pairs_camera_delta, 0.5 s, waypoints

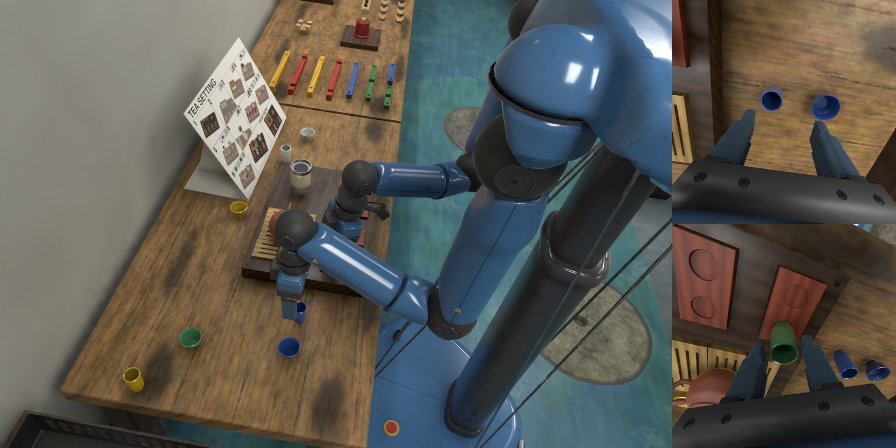R -9 62 1156, -26 71 66, 36 70 -61, 43. L -91 162 1040, -8 68 73, -16 71 -68, 66. Base. Camera 985, 8 -68 -73

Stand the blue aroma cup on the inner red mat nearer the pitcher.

R: position x=-1 y=-81 z=+9 rotation rx=+1.0 ry=+1.1 rz=-1.0 | L: position x=+12 y=-4 z=+20 rotation rx=+0.1 ry=-0.3 rz=-0.4 grip=-20 | base forward=+0 left=+0 turn_left=+0.0
